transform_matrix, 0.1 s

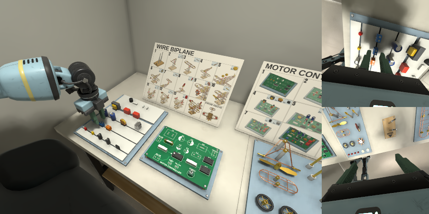R 413 -384 324, 0 0 -100, 0 -100 0, 110. L 406 492 43, 0 0 -100, 100 1 0, 26. Base. Head 31 41. Camera 173 44 490, 64 39 -66, 52 -85 0
right matrix: 1.000 0.001 0.002 0.413 0.001 -1.000 0.001 -0.384 0.002 -0.001 -1.000 0.324; gripper: 0.110
left matrix: -0.010 1.000 0.004 0.406 1.000 0.010 -0.001 0.492 -0.001 0.004 -1.000 0.043; gripper: 0.026
base: 0.000 0.000 0.000
head: 0.548 0.720

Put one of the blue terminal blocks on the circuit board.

left matrix: -0.010 1.000 0.004 0.407 1.000 0.010 0.000 0.491 0.000 0.004 -1.000 0.041
